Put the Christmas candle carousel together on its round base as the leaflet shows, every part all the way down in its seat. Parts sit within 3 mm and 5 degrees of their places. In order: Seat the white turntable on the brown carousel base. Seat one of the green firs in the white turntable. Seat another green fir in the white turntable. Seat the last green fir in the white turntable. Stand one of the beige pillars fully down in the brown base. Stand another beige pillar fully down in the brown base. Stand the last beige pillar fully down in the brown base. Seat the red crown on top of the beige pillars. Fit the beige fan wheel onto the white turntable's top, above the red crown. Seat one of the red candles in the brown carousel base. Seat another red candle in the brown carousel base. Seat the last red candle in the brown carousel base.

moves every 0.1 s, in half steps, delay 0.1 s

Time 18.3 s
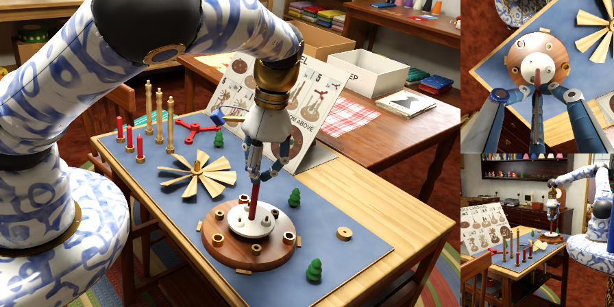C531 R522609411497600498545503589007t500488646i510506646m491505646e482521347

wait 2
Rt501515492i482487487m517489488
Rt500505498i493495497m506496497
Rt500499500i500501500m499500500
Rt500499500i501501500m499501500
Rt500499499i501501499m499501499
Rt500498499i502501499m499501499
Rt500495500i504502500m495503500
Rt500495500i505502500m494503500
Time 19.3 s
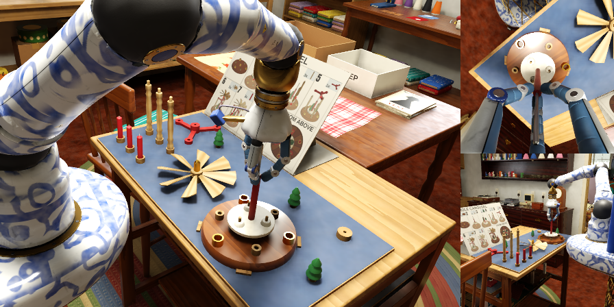C531 R522609411497600498545503589013t500484646i513508646m489507645e482521347

Rt500497501i503502501m495503501
hold
hold
hold
R500468500t500497500i502501500m497501500
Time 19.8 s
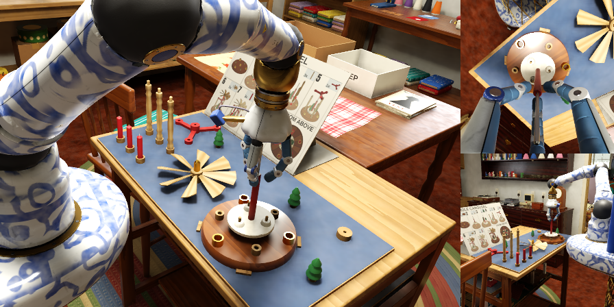C531 R522609411497600498545503589023t500481647i517510647m483510646e482521347

R502434501t500491500i507504500m492504500
R502412501t500492500
R503406502
R508410505
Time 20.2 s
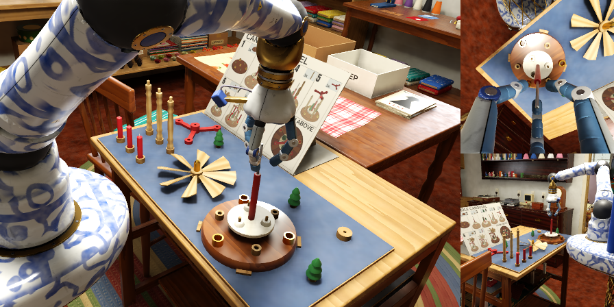C531 R522595411498600499546502589037t500473647i523513647m477513646e476516347

R520422510502496501500
R546446518504488500500
R571474527510480499500
R588514530518468497500
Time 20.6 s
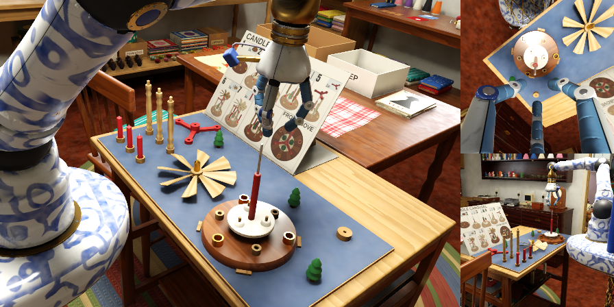C531 R532580414497600502538499592040t500472647i524514647m475514646e480517351

R594550532524460496500
R590582530527456496500
R581602526529452495500
R570612521530452493500
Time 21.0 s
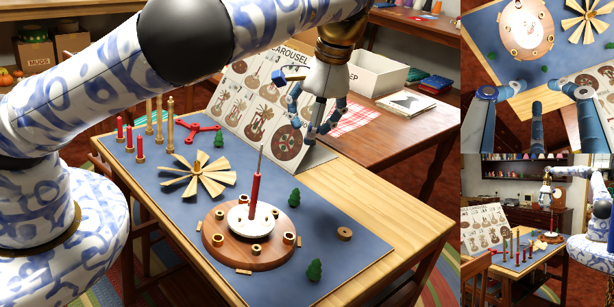C531 R549593420495598518511483598040t500472647i524514647m475514646e496537351

R564618519530454493500
R555616518528462494500e537586509
R548606514522470495500e526552526
R534576510512482496500e518532528
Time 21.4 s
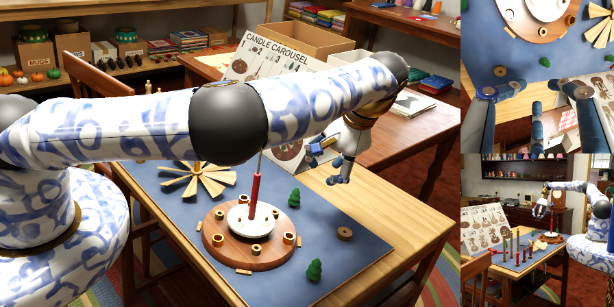C531 R561617425489593536480462591040t500472647i524514647m475514646e504555354

R523552508e511518524
R511526505e504504512
R504508500501500498500e499498502
Re498498499
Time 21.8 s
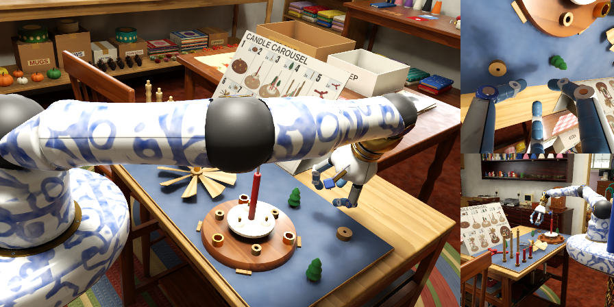C531 R565627426488591539475459588040t500472647i524514647m475514646e506557358

hold
hold
hold
B498503500
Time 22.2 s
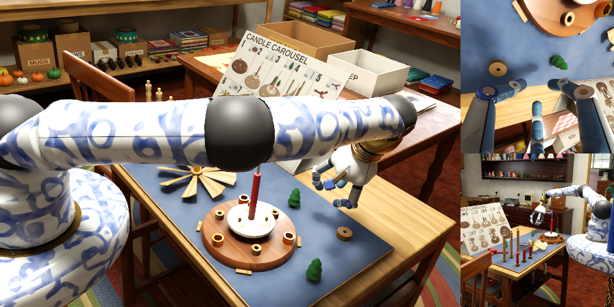C531 R565627426488591539475459588040t500472647i524514647m475514646e506557357

B492510500
B484518500
B479524500
B479524500
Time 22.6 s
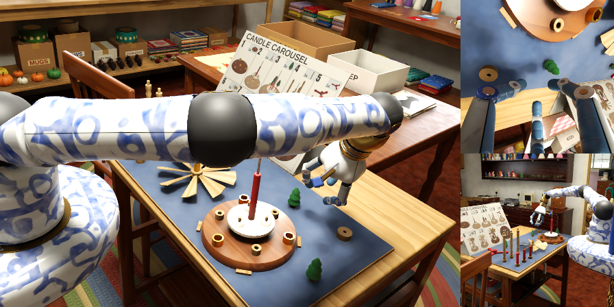C531 R557627429488591539475459588040t500472647i524514647m475514646e497557360

B484519500
B491510500
hold
R503500499500500500500
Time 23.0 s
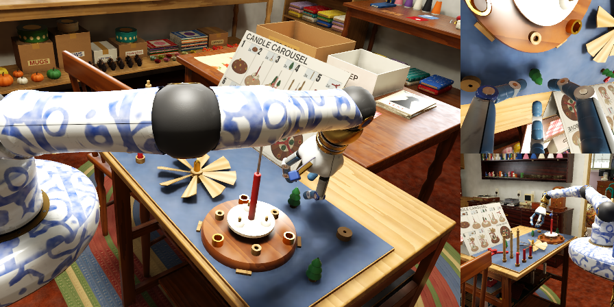C531 R550627431488591539475459588040t500472647i524514647m475514646e490557362

R500500500
hold
hold
hold
hold
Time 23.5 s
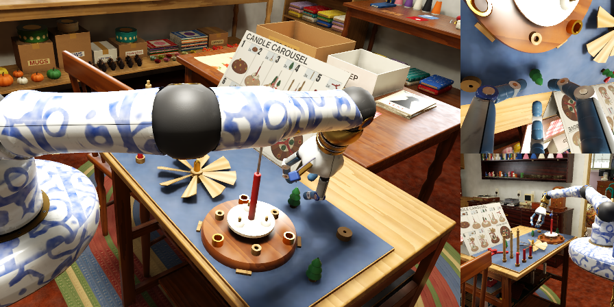C531 R550627431488591539475459588040t500472647i524514647m475514646e490557362

R501520510e504502512
R500542519e505508518
R498550522e506516516
R494548520e505520510
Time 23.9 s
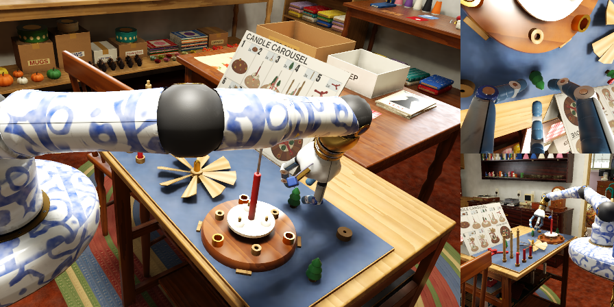C531 R550634434488591539475459588040t500472647i524514647m475514646e492559365

R494540517e506520509
R497528512e503512507
R498514506
R499504502
